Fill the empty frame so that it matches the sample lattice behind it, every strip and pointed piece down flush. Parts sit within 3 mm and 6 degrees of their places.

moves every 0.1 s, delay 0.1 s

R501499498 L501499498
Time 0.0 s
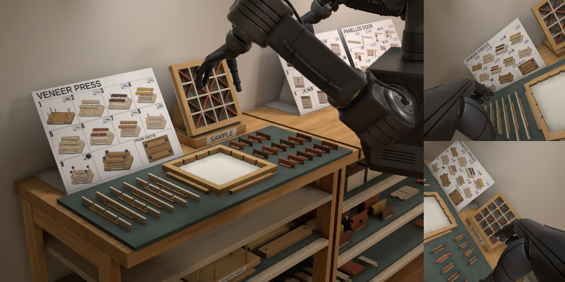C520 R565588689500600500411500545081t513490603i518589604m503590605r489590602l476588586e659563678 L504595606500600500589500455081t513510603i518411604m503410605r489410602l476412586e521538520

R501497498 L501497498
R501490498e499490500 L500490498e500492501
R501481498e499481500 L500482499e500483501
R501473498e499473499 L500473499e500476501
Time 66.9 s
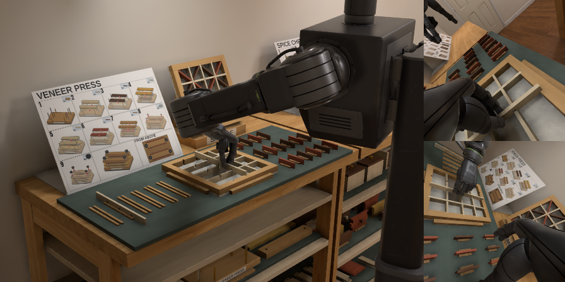C520 R559634689500600500400500502081t513489603i520589604m505590605r491533556l482532550e648596658 L510662643499600493429494430002t512469605i518454605m504454604r492466556l482467550e490598560

L501506499
L501507499
L500507499
L500505498
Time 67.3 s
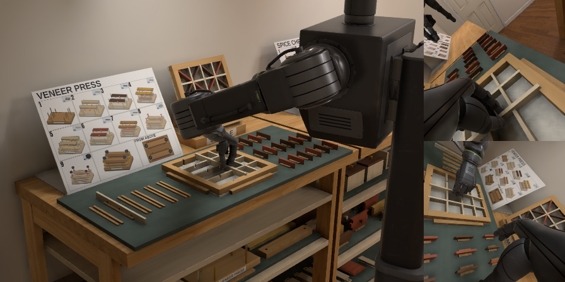C520 R559634689500600500400500502081t513489603i520589604m505590605r491533556l482532550e648596658 L510664643499600493428494430002t512469605i518454605m504454604r492466556l482467550e491599560

L500503498
hold
hold
Lt500497499i500502499m500503499
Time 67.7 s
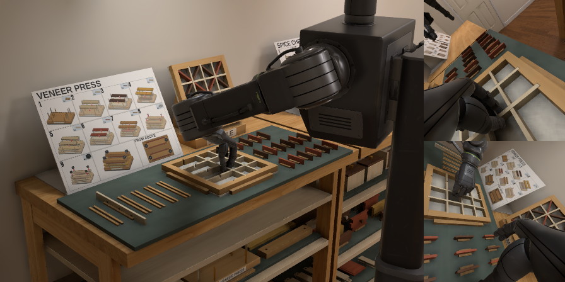C520 R559634689500600500400500502081t513489603i520589604m505590605r491533556l482532550e648596658 L510665643499600493428494430002t512469605i518454605m504454604r492466556l482467550e491600560

Lt500499500i500501500m500501500
L500500498t500501500i500499500m500499500
L499499498t500501500i500498500m500498500
L499495498t500502500i500498500m500497500e498494502
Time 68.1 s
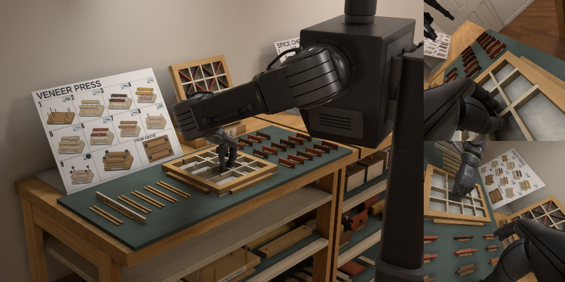C520 R559634690500600500400500502081t513489603i520589604m505590605r491533556l482532550e648596658 L510665643499600493429494430004t512470606i518454605m504454604r492466556l482467550e491600560

L499490498t500502500i500497500m500497500
L499484497t500504500i499496500m500496500
L497481494m500498500
L489479487t500502499i501498500
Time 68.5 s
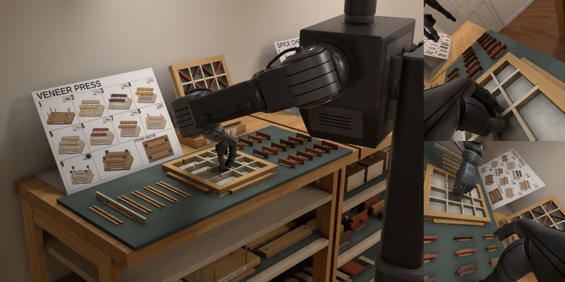C520 R559634690500600500400500502081t513489603i520589604m505590605r491533556l482532550e648596658 L509663643499600493429494430010t512472606i518450605m504450604r492466556l482467550e490598560

L479480478m501500501
L468485467t501500499i502500500
L459492459501501499500t501499500m501500501
L454497454i501500500m501500500e478498456
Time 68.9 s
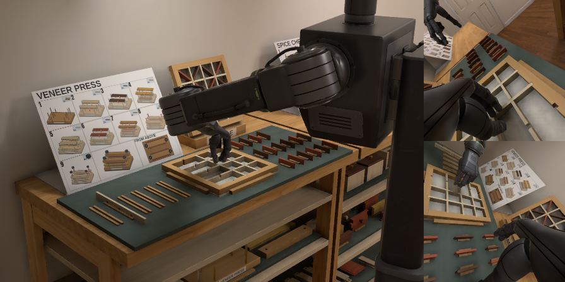C520 R559634690500600500400500502081t513489603i520589604m505590605r491533556l482532550e648596658 L503656637498600493429494430013t512474605i519448605m504449605r492466556l482467550e483595553

L452499452502500499500e480497456
L452500452
L452500452501500500500
L452500452501501500500
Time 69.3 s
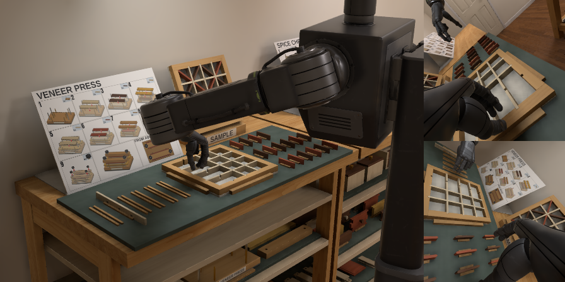C520 R559634689500600500400500502081t513489603i520589604m505590605r491533556l482532550e648596658 L487656621499600496428496430012t513473605i520448605m505449605r492466556l482467550e476594537

L451500452
L451500452501500499500e494497468
L452502452e496496471
L452505452501500500500e497498476
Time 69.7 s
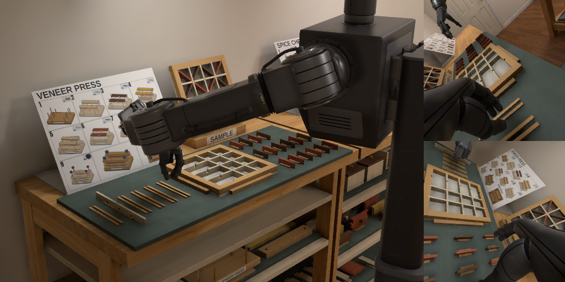C520 R559634689500600500400500502081t513489603i520589604m505590605r491533556l482532550e648596658 L470656605499600497428498431012t513473605i520448605m505449605r492466556l482467550e473594524

L453508453501500500500e499500481
L457510457501500500500
L463509462501500500500
L472508472
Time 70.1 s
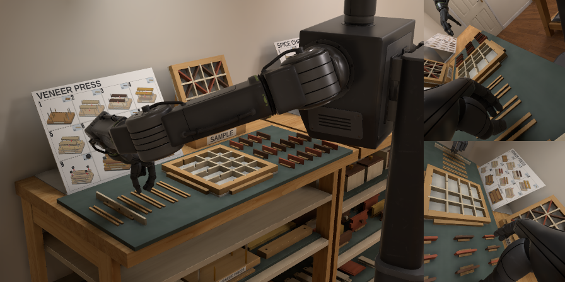C520 R559634689500600500400500502081t513489603i520589604m505590605r491533556l482532550e648596658 L453658589500600499428499431012t513473605i520448605m505449605r492466556l482467550e472594516

L482507480501500500500
L490504489
hold
hold
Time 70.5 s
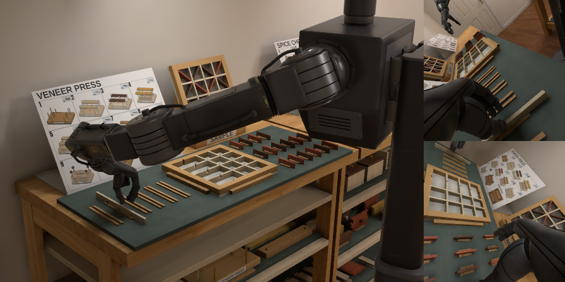C520 R559634689500600500400500502081t513489603i520589604m505590605r491533556l482532550e648596658 L446661582501600500428501431012t513473605i520448605m505449605r492466556l482467550e473595515

hold
hold
L501507499
L501514499500500501500
L501517499
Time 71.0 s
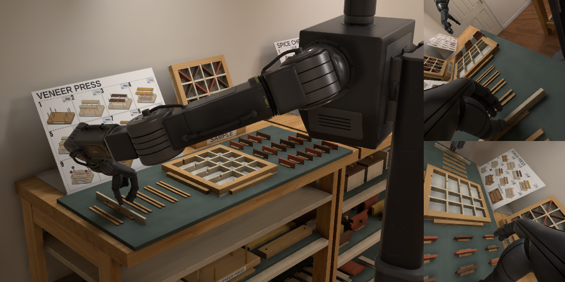C520 R559634689500600500400500502081t513489603i520589604m505590605r491533556l482532550e648596658 L445662582500600500428500431012t513473605i520448605m505449605r492466556l482467550e473595515

L501514499
hold
hold
hold
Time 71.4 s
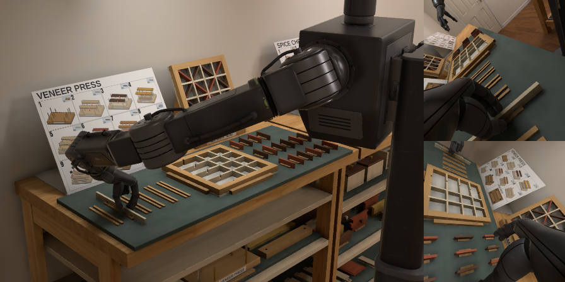C520 R559634689500600500400500502081t513489603i520589604m505590605r491533556l482532550e648596658 L445667582500600500428500431012t513473605i520448605m505449605r492466556l482467550e474598517

L501500499
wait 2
Lt500495500i499502500m499503499
hold
Lt500495500i499502500
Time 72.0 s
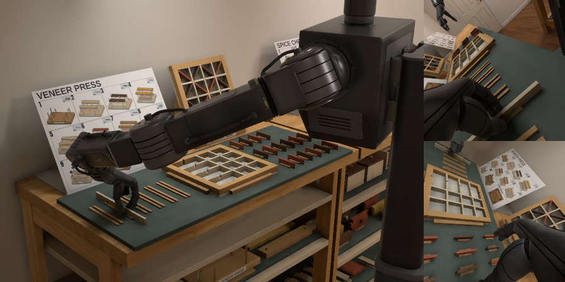C520 R559634689500600500400500502081t513489603i520589604m505590605r491533556l482532550e648596658 L445667582500600500428500431009t513471605i519449605m505450605r492466556l482467550e474598517

Lt500495499i499503499m499503499
Li499503499
Lt500495498i499503499
Lt500494498m499502500
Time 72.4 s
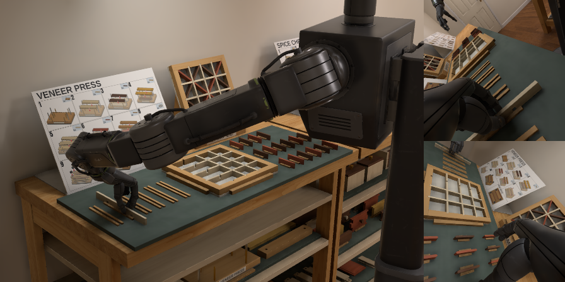C520 R559634689500600500400500502081t513489603i520589604m505590605r491533556l482532550e648596658 L445667582500600500428500431004t513468605i518452605m504452604r492466556l482467550e474598517

Lt500493498
Lt500492498i500502500
Lm501503500
Lt501492498m501504499
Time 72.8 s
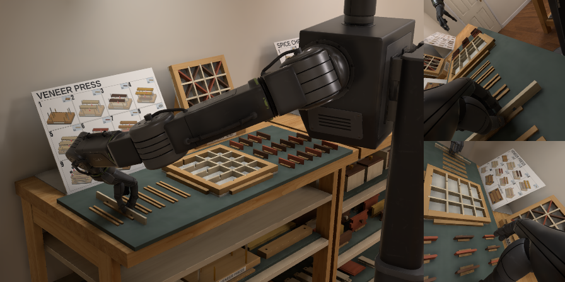C520 R559634689500600500400500502081t513489603i520589604m505590605r491533556l482532550e648596658 L445667582500600500428500431003t512467604i518451605m502451605r492466556l482467550e474598517

hold
hold
L501495499
L501489499
L502483500
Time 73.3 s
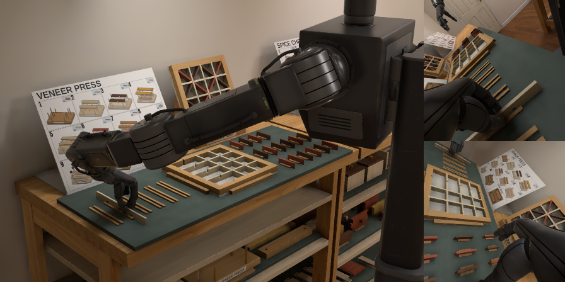C520 R559634689500600500400500502081t513489603i520589604m505590605r491533556l482532550e648596658 L445667582500600500428500431002t512466605i518451606m503451605r492466556l482467550e474598517

L505479503
L513477510e495488496
L521477519500501500500
L532478528
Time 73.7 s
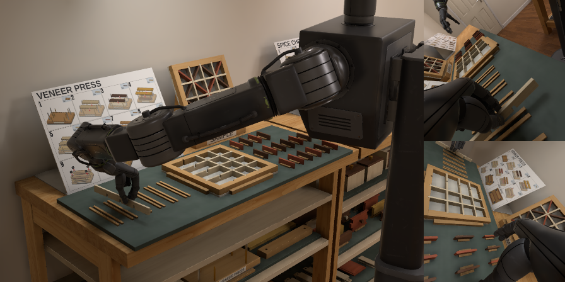C520 R559634689500600500400500502081t513489603i520589604m505590605r491533556l482532550e648596658 L447660583499600500428500431002t513466605i518451606m503452605r492466556l482467550e473595514

L540481536499501500500
L545487541
L547494543e501500523
L548498543500500500500e502501527
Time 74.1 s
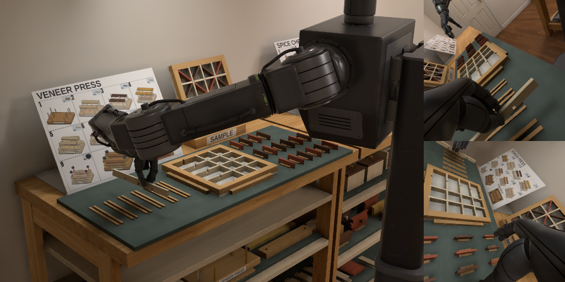C520 R559634689500600500400500502081t513489603i520589604m505590605r491533556l482532550e648596658 L459654595499600499427498431002t513466605i518451606m503452605r492466556l482467550e472592517

L548499543e503502530
L548499543e505503533
L547499543500501500500
L547499543
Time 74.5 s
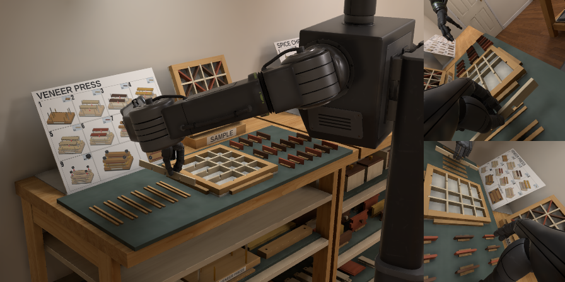C520 R559634689500600500400500502081t513489603i520589604m505590605r491533556l482532550e648596658 L475654610499600498427498431002t513466605i518451606m503452605r492466556l482467550e473593527

L546500542
L544502539500500501500
L540504535e515503537
L532506528e514502531
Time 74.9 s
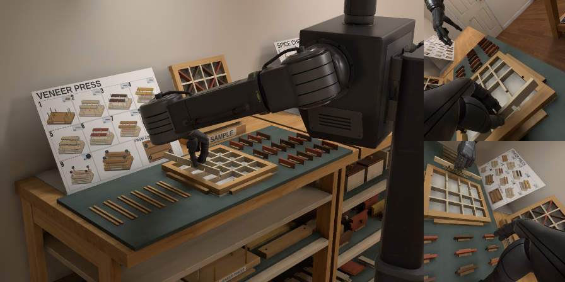C520 R559634690500600500400500502081t513489603i520589604m505590605r491533556l482532550e648596658 L491654625498600497427497432002t513466605i518451606m503452605r492466556l482467550e477594540

L523507520
L513508511
L506507503500500500500
L502505499
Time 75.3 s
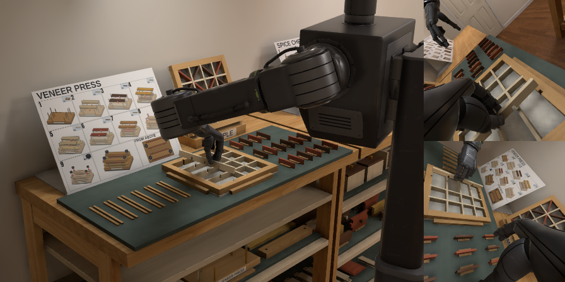C520 R559634690500600500400500502081t513489603i520589604m505590605r491533556l482532550e648596658 L500657634498600497427496432002t513466605i518451606m503452605r492466556l482467550e481595549

hold
hold
hold
L500500498504502498500
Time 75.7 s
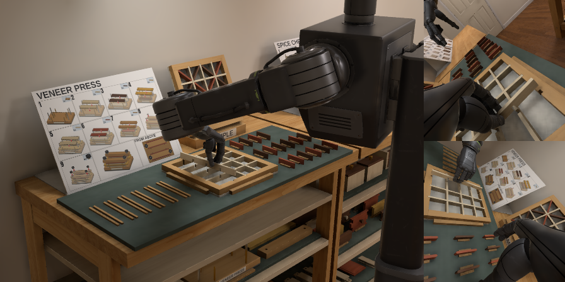C520 R559634689500600500400500502081t513489603i520589604m505590605r491533556l482532550e648596658 L500658634498600497427496432002t513466605i518451606m503452605r492466556l482467550e482596549

L499501498507504495500
L498502497510506493500
L497503497510506493500
L498503497507504495500
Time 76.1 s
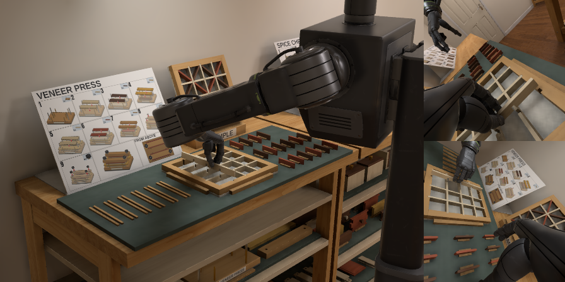C520 R559634689500600500400500502081t513489603i520589604m505590605r491533556l482532550e648596658 L500659634504600505424506436002t513466605i518451606m503452605r492466556l482467550e482599547

L499503498
L501504498
L500504499
L500504499
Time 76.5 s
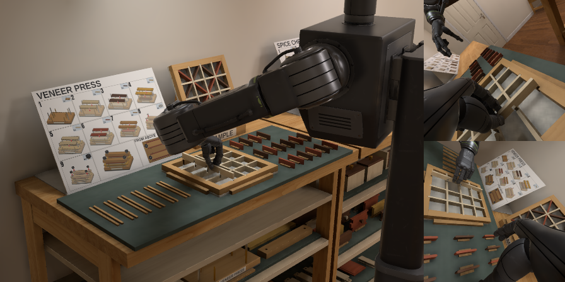C520 R559634690500600500400500502081t513489603i520589604m505590605r491533556l482532550e648596658 L500660634507599509422511438002t513466605i518451606m503452605r492466556l482467550e483602546

L500503499
L500502498
L500502498
L501501498
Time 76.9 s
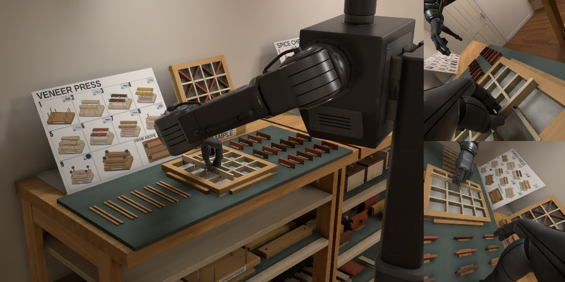C520 R559634689500600500400500502081t513489603i520589604m505590605r491533556l482532550e648596658 L500661634507599509422511438002t513466605i518451606m503452605r492466556l482467550e483603546

L502501499
L502501499
L501501499
hold
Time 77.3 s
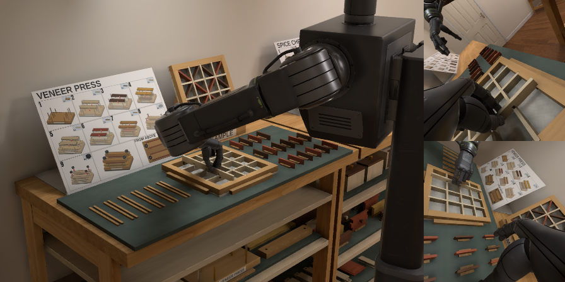C520 R559634689500600500400500502081t513489603i520589604m505590605r491533556l482532550e648596658 L500662634507599509422511438002t513466605i518451606m503452605r492466556l482467550e484603546

L500500499
hold
hold
L500502498
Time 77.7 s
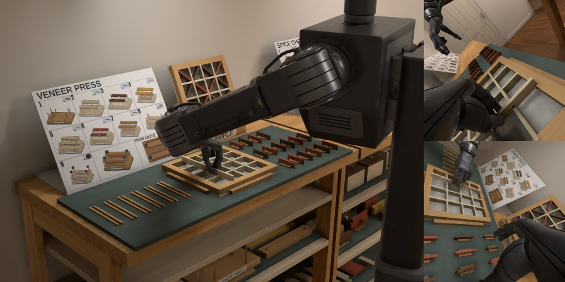C520 R559634689500600500400500502081t513489603i520589604m505590605r491533556l482532550e648596658 L500662634507599509422511438002t513466605i518451606m503452605r492466556l482467550e484603546

L500504498
L500506499
L501507499
L501506499
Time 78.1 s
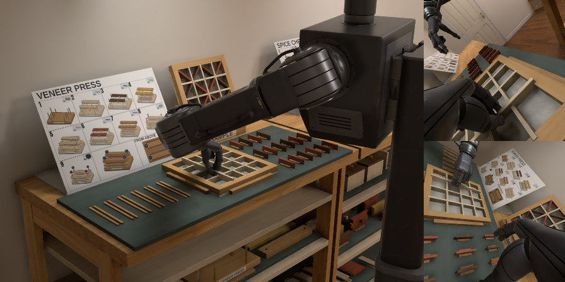C520 R559634689500600500400500502081t513489603i520589604m505590605r491533556l482532550e648596658 L500664634507599509422511438002t513466605i518451606m503452605r492466556l482467550e484604546

L500505498
L500503499
hold
hold
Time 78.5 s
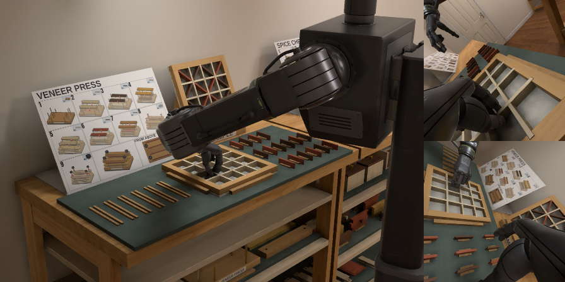C520 R559634689500600500400500502081t513489603i520589604m505590605r491533556l482532550e648596658 L500666634507599509422511438002t513466605i518451606m503452605r492466556l482467550e485605547

hold
R497500499500499500500t500505501i500492501m500494500 Lt500499499i500502499m500502499
R494500500501497501500t500511501i500486501m500489500 L500500498t500501500i500501500m500501500
R488501501503493502500t500511501i500486501m500488500 Li500499500m500499500
R483502502504489503500t500513500i500489500m500488500 Lt500501500i500498500m500498500
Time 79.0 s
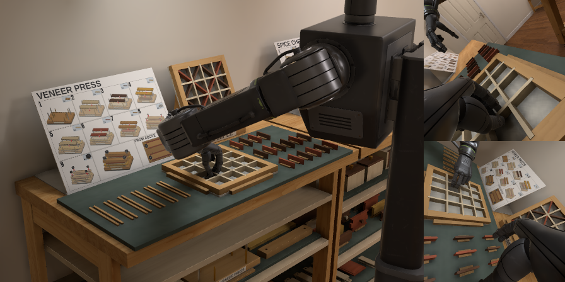C520 R558634690500600500400500501076t513494604i520581605m505584605r491533556l482532550e647596659 L500666634507599509422511438003t513467605i518451606m503452605r492466556l482467550e485605547

R478504503505487504500t500512500i500489500m500488500 L500496498t500502500i500497500m500497500
R477506503505487504500t500512500i500489500m500488500 L500491498t500503500i499497500m500497500
R477508503505487504500t500513500i500489500m500488500 L499484497500499500500t500504500i500497500m500497500
R478511503505487504500t500511500i500488500m500488500 L497480495500498500500t500504500i501500500m501499500e490489493
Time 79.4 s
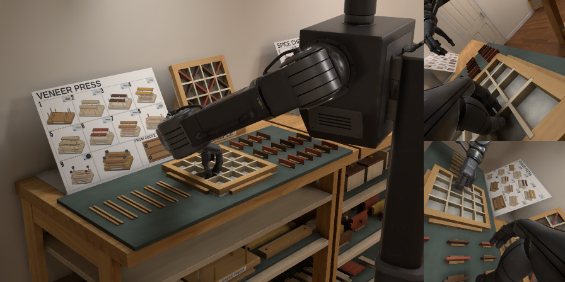C520 R551636691496600505401496486046t513509605i520567606m505569605r491533556l482532550e643593664 L499665634507599509422511438008t513469605i518448606m503449605r492466556l482467550e485604546

R478513503505487505500t500510500i500488500m500488500 L491477489500493500500e484486484
R478516503506487505500t500510500i500494500m500492500 L483475481499488500500i502501500m502500500
R478518504506487505500t500506500i500496500m500494500 L474473472498483500500
R478520503505487504500t500504500m500496500 L468471465497480500500m501500500
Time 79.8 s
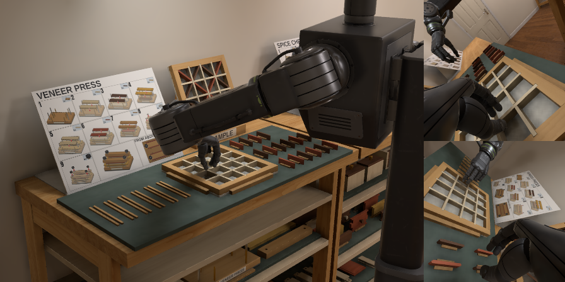C520 R543641693490599509405493471020t513521605i520554606m505555605r491533556l482532550e637590669 L497658631506599509427510433013t513473605i519448606m504448605r492466556l482467550e480600541

R477522503505487504500t500501499i500497499m500498499 L464471462497478500500
R477523503505487504500t500506499i500496499m500496499r500500499l500501499 L462470461497478500500
R477524503506487505500t500502500i500499500m500499500r500501500l500501500 L462471461497477500500e487474455
R477524503506487505500i500501500 L462471461497477501500
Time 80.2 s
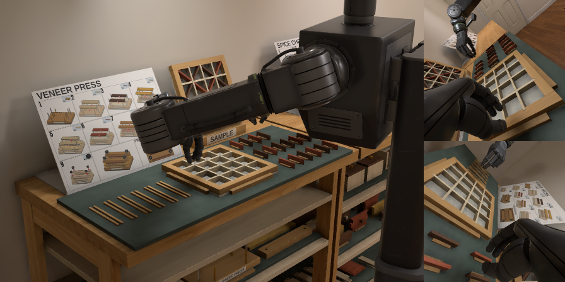C520 R535648695484598513411491456013t513526604i520551605m505552605r491533555l482533550e628600670 L484648619503600507446508416013t513473605i520448606m505448605r492466556l482467550e473593525

R477523503506487504500m500501500l500500501 L462471460497477501500
R477521503505487504500m500501500 L463472461496478500500
R477518503505487504500 L466477464497478500500
R479515502505488504500r500499500 L471484469497478500500
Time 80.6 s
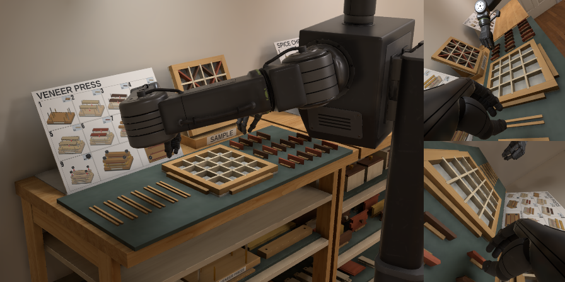C520 R526657697476596515420489442012t513527605i520551605m505551605r491534556l482533550e617609668 L471638605501600504471504404013t513473605i520448606m505448605r492466556l482467550e470584509

R484511502504491503500 L478491477497481501500
R490507501503494502500 L486495484498485501500
R496503500 L493498491
L497499495499496500500
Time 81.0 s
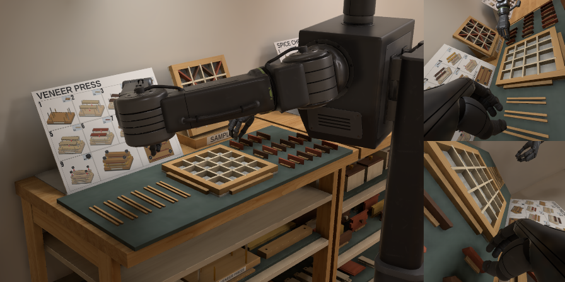C520 R520661698471594516428489432012t513527605i520552605m505552605r492533556l482533551e609613668 L462634597500600501494501400013t513473605i520448606m505448605r492466556l482467550e471580500

hold
hold
hold
R500507499
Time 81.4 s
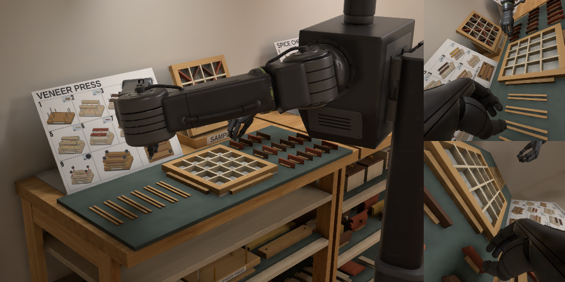C520 R519662698470594516428489431012t513527605i520552605m505552605r492533556l482533551e608613668 L461634596500600500498500400013t513473605i520448606m505448605r492466556l482467550e471580499

R500514499
R500516499
R500513499
R500508499
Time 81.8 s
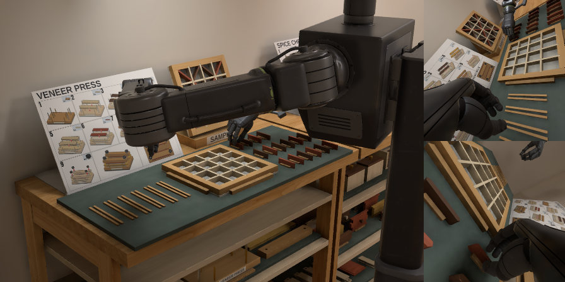C520 R519666698470594516428489431012t513527605i520552605m505552605r492533556l482533551e607614667 L461634596500600500498500400013t513473605i520448606m505448605r492466556l482467550e471580499

hold
R501500499
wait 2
Rt500504500i499498500m499497499
hold
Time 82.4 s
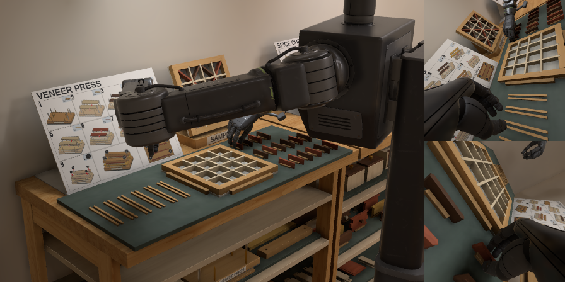C520 R519667698470594516428489431012t513527605i520552605m505552605r492533556l482533551e606615666 L461634596500600500498500400013t513473605i520448606m505448605r492466556l482467550e471580499

Rt500504500i499498500m499497499
Rt500505500i499498500m499497500
Rt500506499i499498499m499497499
Rt500507498i499497499m499497499
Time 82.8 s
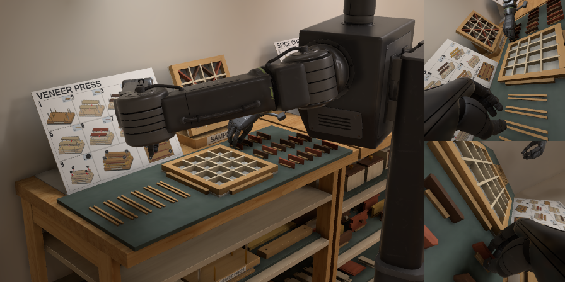C520 R519667698470594517428489431005t513531605i518549605m504548604r492533556l482533551e606615666 L461634596500600500498500400013t513473605i520448606m505448605r492466556l482467550e471580500

Rt500508498m500496499
Rt500509498i500498500m500496499
hold
Rm500496498
Rt499507498i500498500
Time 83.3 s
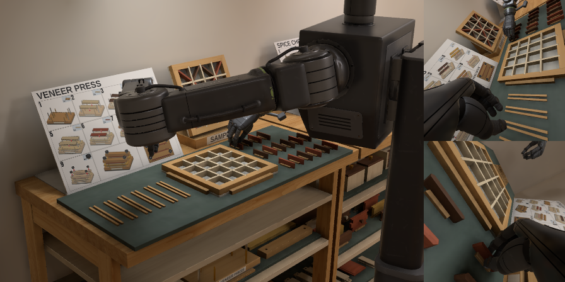C520 R519667698470594517428489431003t512532605i518548605m503547604r492533556l482533551e606615666 L461634596500600500498500400013t513473605i520448606m505448605r492466556l482467550e471580500

Rt498505498i500497500
hold
hold
hold
R501495499
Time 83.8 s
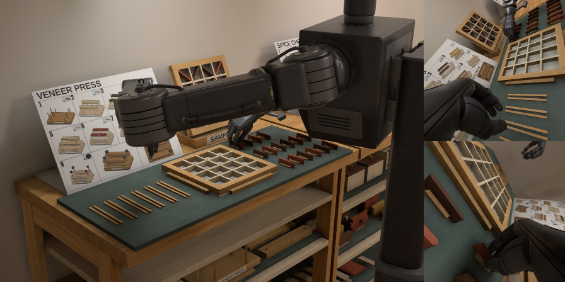C520 R519667698470594516428489431003t511531605i518546605m503546604r492533556l482533551e606615666 L461634596500600500498500400013t513473605i520448606m505448605r492466556l482467550e471580500

R500489498
R498483495501498500500
R495479491501495500500
R487477483501489501500
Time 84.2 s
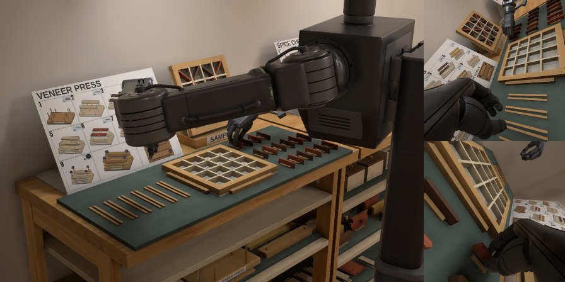C520 R519665697470594517429490431003t511531605i518546605m503546604r492533556l482533551e607614667 L461634596500600500498500400013t513473605i520448606m505448605r492466556l482467550e471580499

R480477475501485501500
R471481465502482502500
R465486456502481502500
R461492452502480502500e465504497
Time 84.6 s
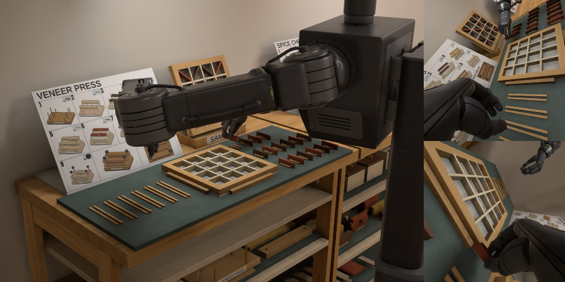C520 R513657690467593513440490420003t511531605i518546605m503546604r492533556l482533551e603613668 L461634596500600500498500400013t513473605i520448606m505448605r492466556l482467550e471580500

R460496450502480502500e463499499
R460498450502480502500e460497498
R461499450502481502500e458494498
R461500451502481502500e455496493
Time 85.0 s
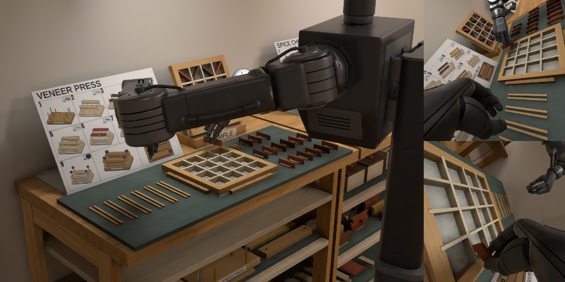C520 R498656673462592508461492408003t511531605i518546605m503546604r492533556l482533551e591614667 L461634596500600500498500400013t513473605i520448606m505448605r492466556l482467550e471580500

R461502452502481502500e453495490
R464505456502481502500e453494488
R469507461502481502500e455491488
R478506471502484502500e463491489
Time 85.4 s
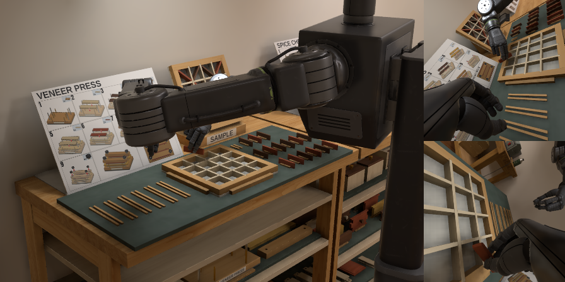C520 R485657657460592501483493402003t511531605i518546605m503546604r492533556l482533551e576612664 L461634596500600500498500400013t513473605i520448606m505448605r492466556l482467550e471580499

R486505481501488502500e473492491 L502499500
R493503490501493501500
hold
hold
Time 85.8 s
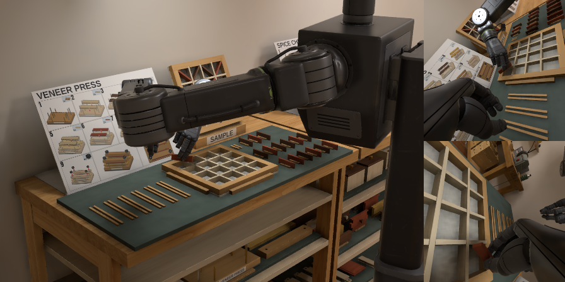C520 R478659648458591495499495400003t511531605i518546605m503546604r492533556l482533551e566609661 L461634596500600500498500400013t513473605i520448606m505448605r492466556l482467550e471580499

R501499499
hold
hold
R501501500498500499500
R501503500496501498500
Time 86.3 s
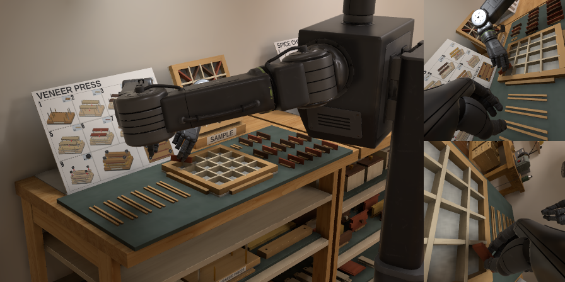C520 R478659648458591495500495400003t511531605i518546605m503546604r492533556l482533551e565609661 L461634596500600500498500400013t513473605i520448606m505448605r492466556l482467550e471580500

R501504500496501499500e493497499
R501505500e495496501
R502504500
R504504500
